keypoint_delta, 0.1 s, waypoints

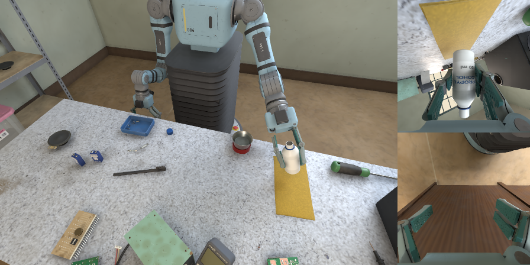R -299 728 784, -6 98 -19, 94 0 -33, 120. L 239 492 353, 11 42 -90, 95 -31 -3, 40. Camera 1334, -3 72 69, 100 4 0

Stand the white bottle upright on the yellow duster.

R500499498500500503500501503 L511499473488527510499501503
